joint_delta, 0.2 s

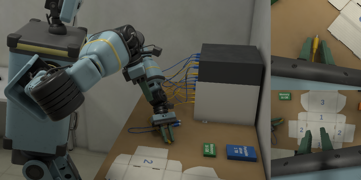R joints 145 69 -103 132 99 -91 62, 366 -301 1216, 38 -2 -92, -1 -100 1, 22. L joints 105 14 -138 88 41 4 51, 486 -17 867, 18 -69 -70, -97 -26 0, 22. Torso joints 500. Base. Camera 279 -1239 1632, 4 92 -39, 100 -5 -2

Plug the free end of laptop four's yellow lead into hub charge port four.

L498500500499499500499478 B500500500
